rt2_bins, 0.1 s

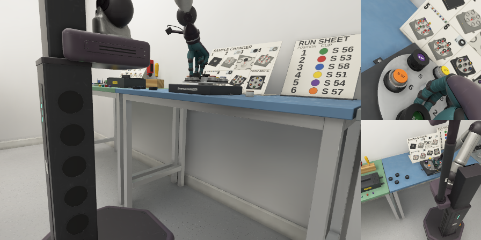R 416 -6 909, 0 0 -100, 95 32 0, 38, tips 15 20 124, 24 73 125, 6 72 125, -10 43 56, -22 42 51. Base. Camera -217 -698 861, 62 77 -17, 78 -62 3

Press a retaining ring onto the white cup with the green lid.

0 128 128 127 128 128 128 194 128 128 128 128 128 128 128 128 128 128 128 128 128 128 128 128 128 128
